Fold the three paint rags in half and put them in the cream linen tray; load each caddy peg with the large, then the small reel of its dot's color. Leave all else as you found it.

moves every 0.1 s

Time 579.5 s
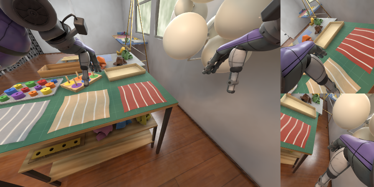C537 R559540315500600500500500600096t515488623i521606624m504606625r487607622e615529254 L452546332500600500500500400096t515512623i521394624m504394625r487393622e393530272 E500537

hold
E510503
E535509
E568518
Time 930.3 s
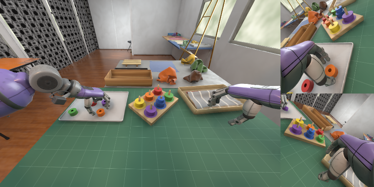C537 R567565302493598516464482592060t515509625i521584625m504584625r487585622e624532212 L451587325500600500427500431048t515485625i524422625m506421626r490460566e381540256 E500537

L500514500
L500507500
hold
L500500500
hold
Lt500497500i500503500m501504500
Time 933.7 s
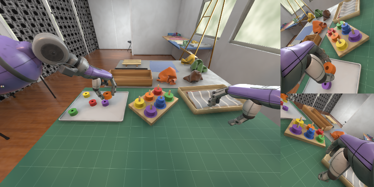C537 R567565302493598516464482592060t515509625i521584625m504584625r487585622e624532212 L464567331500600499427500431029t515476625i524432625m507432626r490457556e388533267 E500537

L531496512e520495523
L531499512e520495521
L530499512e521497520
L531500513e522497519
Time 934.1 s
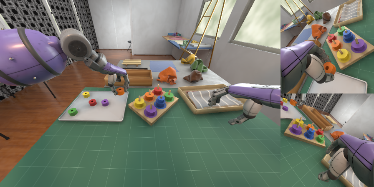C537 R567564301493598517464482592060t515509625i521584625m504584625r487585622e624532212 L477566336500600499427500431029t515476625i524432625m507432626r490457556e398531277 E500537

L531501513e524498519
L531500513e525497518
L532500512
L531500512
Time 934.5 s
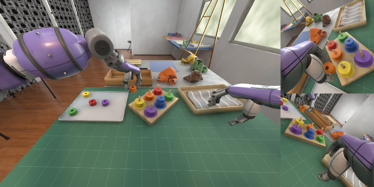C537 R567564301493598516464482592060t515509625i521584625m504584625r487585622e624532212 L491566341500600499427499432029t515476625i524432625m507432626r490457556e409530285 E500537

L531500512
L530500512t500489497
L530500512
L526502511
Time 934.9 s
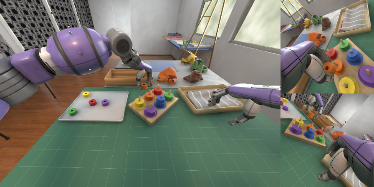C537 R567564301493598516464482592060t515509625i521584625m504584625r487585622e624532212 L504566347500600499427499431029t515476624i524432625m507432626r490457556e422530292 E500537

L523505509
L516506507e516500505
L510505504e510499503
L505503502e504500501
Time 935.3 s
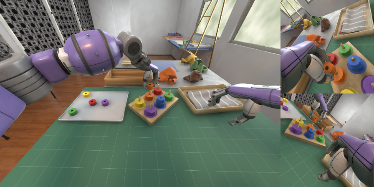C537 R566564301493598516464482592060t515509625i521584625m504584625r487585622e624532212 L511568349500600499427500431029t515476624i524432625m507432626r490457556e430530294 E500537

hold
L500500500
hold
L500500500
L500502500
L500503499
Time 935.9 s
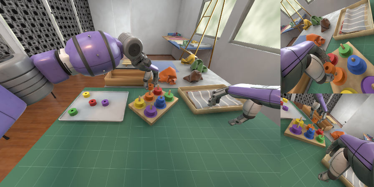C537 R567564301493598516464482592060t515509625i521584625m504584625r487585622e624532212 L511569349500600500427500431029t515476624i524432625m507432626r490457556e430530294 E500537

L500505499
L500505500501499500500
L500506500
L500505500500500500500
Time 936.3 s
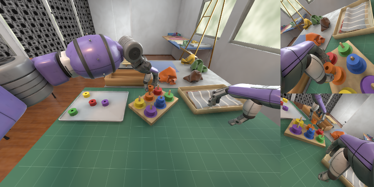C537 R567564301493598516464482592060t515509625i521584625m504584625r487585622e624532212 L511572349500600500428500431029t515476624i524432625m507432626r490457556e430531294 E500537

L500506500
L500506500
L500506500
L500506500
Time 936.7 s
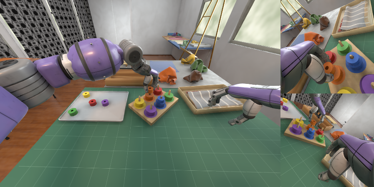C537 R567564301493598516464482592060t515509625i521584625m504584625r487585622e624532212 L511574349500600500428500431029t514476624i524432625m507432626r490457556e430533294 E500537

L500505499
L500506499
L500506500
L500506500t502487497i499506499m499508497
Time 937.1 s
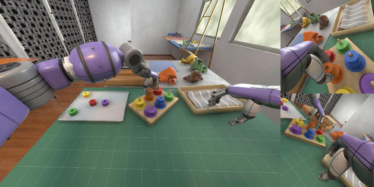C537 R567564301493598516464482592060t515509625i521584625m504584625r487585622e624532212 L511576349500600500428500431029t514476624i524432625m507432626r490457556e429534294 E500537

L500505500t502486497
L500505500
L500505500
L500504500
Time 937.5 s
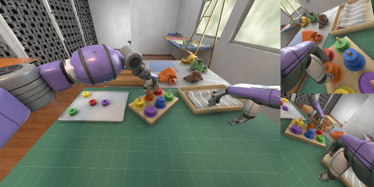C537 R567564301493598516464482592060t515509625i521584625m504584625r487585622e624532212 L511579349500600500428500431029t514476624i524432625m506432625r490457556e429535294 E500537

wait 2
Lt501487497m500507498
Lt500494499i500503499m500503499
Lt500501500i500499500m500499500
Lt500501500
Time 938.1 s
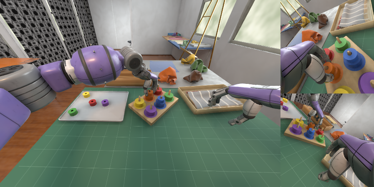C537 R567564301493598516464482592060t515509625i521584625m504584625r487585622e624532212 L511579349500600500428500431030t514477624i524432625m506432626r490457556e429536294 E500537

Lt500502500i500498500m500498500
Lt500502500i500498500m500498500
Lt500504500i500496500m500496500
Lt501507500i500492500m500492500r500502504
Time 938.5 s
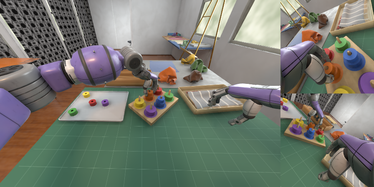C537 R567564301493598516464482592060t515509625i521584625m504584625r487585622e624532212 L511579349500600500428500431036t514479624i524429625m506429626r490457556e429536294 E500537

Lr500503506
Lr500503507
Lt500501500r500501506
hold
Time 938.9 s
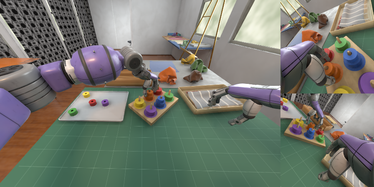C537 R567564301493598516464482592060t515509625i521584625m504584625r487585622e624532212 L511579349500600500428500431048t515485624i524422625m506422626r490461563e429536294 E500537

Lr500499503
hold
hold
L500495500
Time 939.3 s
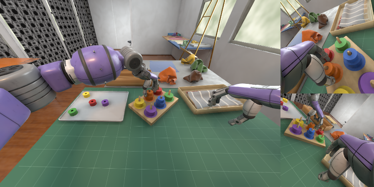C537 R567564301493598516464482592060t515509625i521584625m504584625r487585622e624532212 L511579349500600500428500431048t515485624i524422625m506422626r490460566e429536294 E500537

L500489500
L499481499
L496477499e498486499
L488478499e492487497
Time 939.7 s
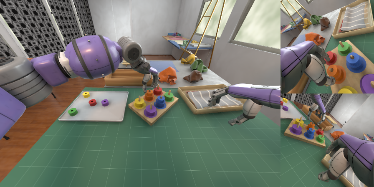C537 R566564301493598516464482592060t515509625i521584625m504584625r487585622e624532212 L510570349500600500428500431048t515485624i524422625m506422626r490460566e429532294 E500537

L480483498e485492495
L474490497e478496492
L470496496
L467498496
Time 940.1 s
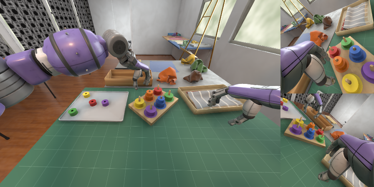C537 R567565302493598516464482592060t515509625i521584625m504584625r487585622e624532212 L498567348500600501428500431048t515485624i524422625m506422626r490460566e420530291 E500537

L464499495
L464499495
L463500495
L464501496e475501484
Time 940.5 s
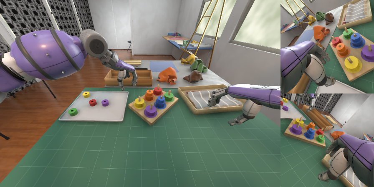C537 R567565302493598516464482592060t515509625i521584625m504584625r487585622e624532212 L483566346500600501428501431048t515485624i524422625m506422626r490460566e408532285 E500537

L465503496e477501484
L466505496e478503483
L465507495
L465510496
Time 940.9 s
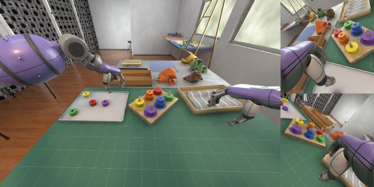C537 R567565302493598516464482592060t515509625i521584625m504584625r487585622e624532212 L466569344500600500428500431048t515485624i524422625m506422626r490460566e397533277 E500537

L468512496
L472513497
L475516497
L481523497
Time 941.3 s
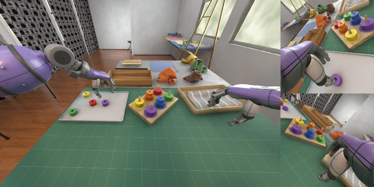C537 R567565302493598516464482592060t515509625i521584625m504584625r487585622e624532212 L454576342500600500428500431048t515485624i524422625m506422626r490460566e390537270 E500537

L485529498
L492529499
L498525500e499506499
L500519500
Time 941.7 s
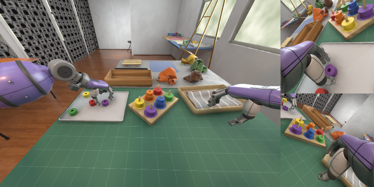C537 R567564301493598516464482592060t515509625i521584625m504584625r487585622e624532212 L451587342500600500428500431048t515485624i524422625m506422626r490460566e388541267 E500537

L500513500
L500508500
L500503500
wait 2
Lt500495500i500505500m500506500
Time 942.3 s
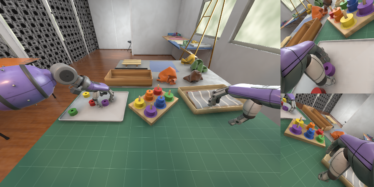C537 R567564301493598516464482592060t515509625i521584625m504584625r487585622e624532212 L451590342500600500428500431048t515485624i524422625m506422626r490460566e388542267 E500537

hold
Lt500495500i500505500m501506500
Lt500496500i500505500m501506500
Lt500496500i500505500m500506500
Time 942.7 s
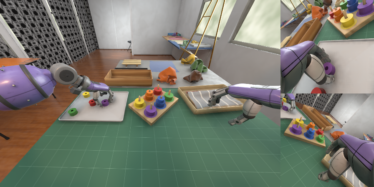C537 R567564301493598516464482592060t515509625i521584625m504584625r487585622e624532212 L451590342500600500428500431036t515479624i524428625m507429626r490460566e388542267 E500537

Lt500496500i500505500m500506500
Lt500501500i500505500m500501499
Lt500501500i500505500
Li500505500
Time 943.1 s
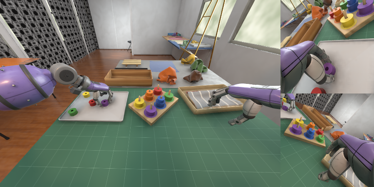C537 R567564301493598516464482592060t515509625i521584625m504584625r487585622e624532212 L451590342500600500428500431032t515480625i524434625m507432625r490460566e388542267 E500537

Lt500497500i500501500m500501500
Lt501491498i499502499m500503499r500500499
Lt501488498i499502499m500504499r500500497
Lt501492499
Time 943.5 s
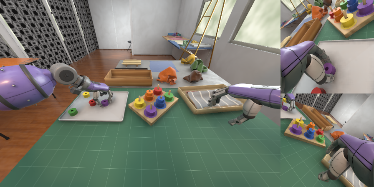C537 R567564301493598516464482592060t515509625i521584625m504584625r487585622e624532212 L451590342500600500428500431030t515478624i524434625m507432625r490460565e388542267 E500537

Lt500492499i499504499r500500497
Lt501491499i499505499m499505499r500500497
Lt501490498
Lr500500497
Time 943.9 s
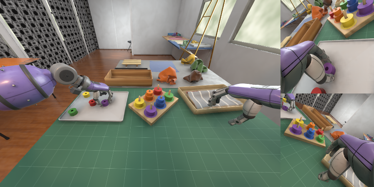C537 R567564301493598516464482592060t515509625i521584625m504584625r487585622e624532212 L451590342500600500428500431029t515478625i523434625m506433625r490459562e388542267 E500537

L500497500r500500497
L500493500t500490498
L500486500i500506498r500499497
L500480500
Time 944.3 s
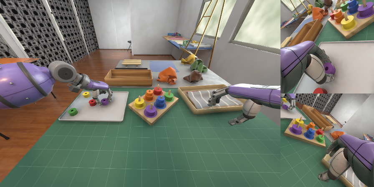C537 R567564301493598516464482592060t515509625i521584625m504584625r487585622e624532212 L451587342500600500428500431029t515477624i524434626m506433625r490459558e388541267 E500537

L501474500
L503470499i499505499r500499499
L508469498499501500500
L514473496e505487506
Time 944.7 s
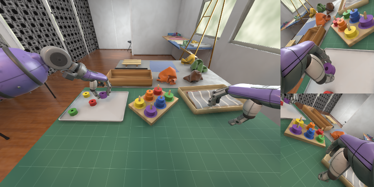C537 R567564301493598516464482592060t515509625i521584625m504584625r487585622e624532212 L453574341500600500427500431029t515477624i524434625m506433625r490458556e389537269 E500537

L520480494500500500500e506488507
L525484492e507492508
L530488491e509492509
L531493490
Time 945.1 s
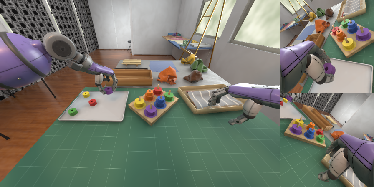C537 R567564302493598516464482592060t515509625i521584625m504584625r487585622e624532212 L463567338500600500427500431029t515477624i524434625m506433625r490458556e392533272 E500537

L532497490
L531500490
L531499490
L531500490
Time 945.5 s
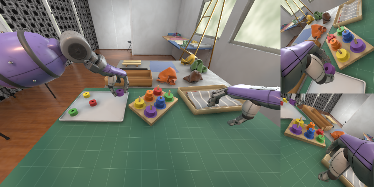C537 R566565302493598516464482592060t515509625i521584625m504584625r487585622e624532212 L477567334500600500427500431029t515477624i524434625m506433625r490458556e398532277 E500537

L532500490
L532500490e517494513
L532500490
L531499491m501506498r499499500
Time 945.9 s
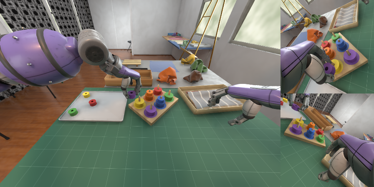C537 R566565302493598516464482592060t515509625i521584625m504584625r487585622e624532212 L489566330500600500427500431029t515477624i524434625m506433625r490458556e405530283 E500537

L530499491
L530500490
L529502491
L525503492e519496509
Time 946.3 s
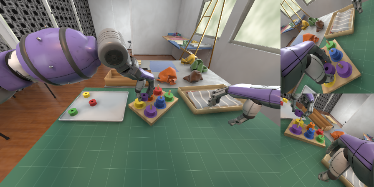C537 R567564302493598516464482592060t515509625i521584625m504584625r487585622e624532212 L504566325500600500427500431029t515477624i524434625m507433625r489457556e415529288 E500537

L519505494
L513506496500500499500
L508505497
hold
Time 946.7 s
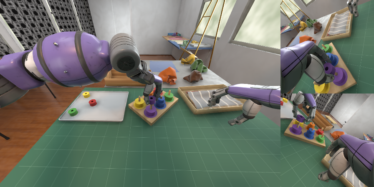C537 R567565302493598516464482592060t515509625i521584625m504584625r487585622e624532212 L510568323500600500427500431029t515477624i524434625m507433625r489457556e419529290 E500537

hold
hold
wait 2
L500500501
hold
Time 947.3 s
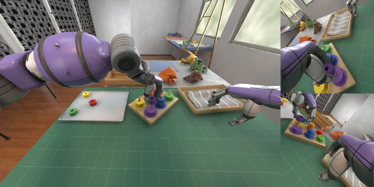C537 R567565302493598516464482592060t515509625i521584625m504584625r487585622e624532212 L511569323501600500427500431029t515477624i524434625m507433625r489457556e419529290 E500537

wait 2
L500501500
L500503500500500501500
L500505500
L500505500
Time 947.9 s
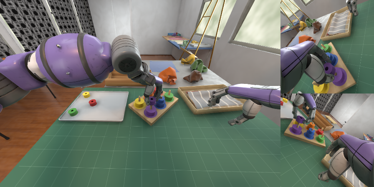C537 R567565302493598516464482592060t515509625i521584625m504584625r487585622e624532212 L511570323500600500427500431029t515477624i524434625m507433625r489457556e420529290 E500537

L500505499
L500506500
L500506500
L500506500
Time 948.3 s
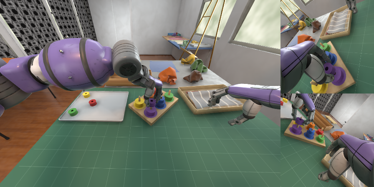C537 R567565302493598516464482592060t515509625i521584625m504584625r487585622e624532212 L511572323500600500427500431029t515477624i524434625m507433625r489457556e419531291 E500537

L500505500
L500506500
L500506500
L500505500
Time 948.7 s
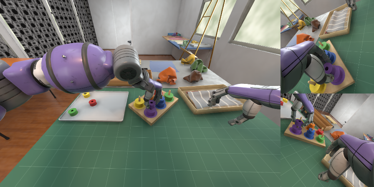C537 R567565302493598516464482592060t515509625i521584625m504584625r487585622e624532212 L511575323500600500427500431029t515477624i524434625m507433625r489457556e419532291 E500537

L500505500
L500506500
L500506500
L500506500
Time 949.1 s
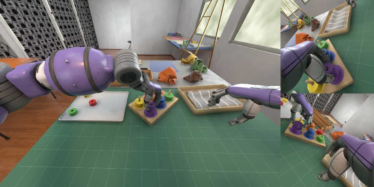C537 R567565302493598516464482592060t515509625i521584625m504584625r487585622e624532212 L511577323500600500427500431029t515478624i524434625m507433625r489457556e419534291 E500537

L500505500
L500505500
Lt502491498
L500502500
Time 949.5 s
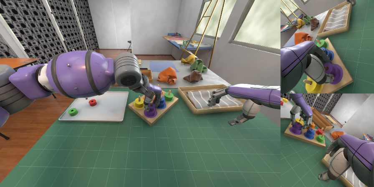C537 R567565302493598516464482592060t515509625i521584625m504584625r487585622e624532212 L511579323500600500427500431029t515478624i524435625m507433625r489457556e419535291 E500537

hold
hold
Lt501492499i499504499m499504498
Lt500497500i500501500m500501500
Lt500501500i500499500m500499500
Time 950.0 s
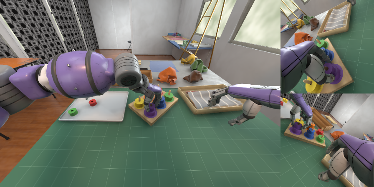C537 R567565302493598516464482592060t515509625i521584625m504584625r487585622e624532212 L511579323500600500427500431029t515478624i524435625m506433625r489457556e419535291 E500537

Lt500501500i500498500m501498500
Lt500502500i500498500m500498500
Lt500502500i500497500m500498500
Lt500505500i500493500m500493500r500501501
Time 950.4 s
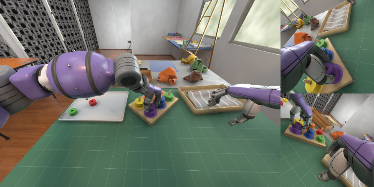C537 R567565302493598516464482592060t515509625i521584625m504584625r487585622e624532212 L511579323500600500427500431034t515480625i524432626m507431625r489457556e419535291 E500537

Lt500506500i500490500m500491500r500501505
Lt500503500r501503507
Lr501502507
Lr501501505
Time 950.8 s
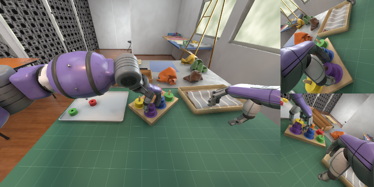C537 R567565302493598516464482592060t515509625i521584625m504584625r487585622e624532212 L511579323500600500427500431048t515485624i524422626m507422625r490460563e419535291 E500537

Lr500500503
hold
hold
L500494500
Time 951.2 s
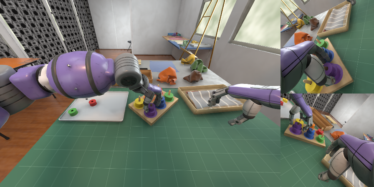C537 R567565302493598516464482592060t515509625i521584625m504584625r487585622e624532212 L511579323500600500427500431048t515485624i524422626m507422625r490460566e419535291 E500537

L499488500e499489499
L498480500
L495476501
L489478503
